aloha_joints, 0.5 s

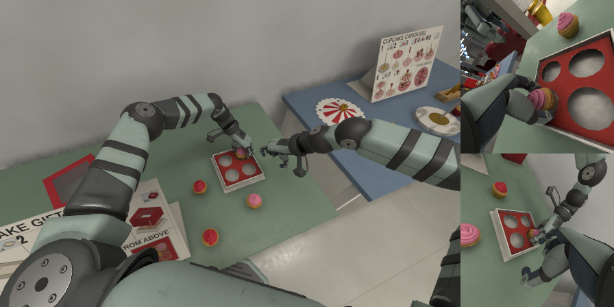R joints 102 36 73 106 41 -3 -83, 485 -40 134, -1 0 -100, 42 91 0, 37, tips 13 5 95, 13 74 96, 5 36 62, -9 34 55. L joints 91 18 62 58 39 -44 -133, 556 76 43, 0 -1 -100, 17 99 -1, 44, tips 13 -10 105, 20 -67 106, 6 -67 105, -8 -34 52. Torso joints 785. Base. Head 14 55. Camera 126 18 657, 55 14 -82, 24 -97 0
[1.593, 0.318, 1.081, 1.009, 0.679, -0.772, -2.317, 0.54, 0.013, -0.010, 0.105, 0.020, -0.067, 0.106, 0.006, -0.067, 0.105, -0.008, -0.034, 0.052, 1.779, 0.625, 1.275, 1.848, 0.712, -0.051, -1.441, 0.46, 0.013, 0.005, 0.095, 0.013, 0.074, 0.096, 0.005, 0.036, 0.062, -0.009, 0.034, 0.055, 0.785, 0.000, 0.000, 0.000, 0.244, 0.958]

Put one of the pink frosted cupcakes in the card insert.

[1.580, 0.307, 1.073, 0.988, 0.667, -0.778, -2.322, 0.36, 0.013, -0.015, 0.105, 0.020, -0.065, 0.105, 0.006, -0.066, 0.105, -0.008, -0.034, 0.051, 1.779, 0.624, 1.275, 1.845, 0.711, -0.052, -1.442, 0.47, 0.013, 0.005, 0.095, 0.013, 0.075, 0.096, 0.005, 0.036, 0.062, -0.009, 0.034, 0.055, 0.785, 0.000, 0.000, 0.000, 0.243, 0.955]
